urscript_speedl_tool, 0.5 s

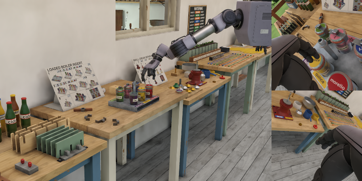R 1007 392 2553, -1 100 6, -19 -6 98, 96, tips 15 -12 123, 26 105 124, 5 106 125, -16 106 122, -40 102 103. L 99 537 2172, 0 100 1, 79 0 61, 73, tips 15 -3 124, 24 -91 125, 5 -93 126, -11 -41 65, -27 -38 59. Base. Camera 709, 0 28 96, 100 -2 0

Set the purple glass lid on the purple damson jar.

speedl(in_tool([0.000, 0.000, 0.000, 0.00, 0.00, 0.00]), a=5) # right
rq_move(0) # right
set_thumb([0.000, 0.000, 0.000]) # right
set_index([0.000, 0.000, 0.000]) # right
set_middle([0.000, 0.000, 0.000]) # right
set_ring([0.000, 0.000, 0.000]) # right
set_little([0.000, 0.000, 0.000]) # right
speedl(in_tool([0.033, 0.193, -0.003, 0.00, -0.01, 0.67]), a=5) # left
rq_move(66) # left
set_thumb([0.000, 0.000, 0.000]) # left
set_index([0.000, 0.003, 0.000]) # left
set_middle([0.000, 0.006, 0.000]) # left
set_ring([0.000, 0.000, 0.000]) # left
set_little([0.000, 0.000, 0.000]) # left
set_base([0.000, 0.000, 0.000])
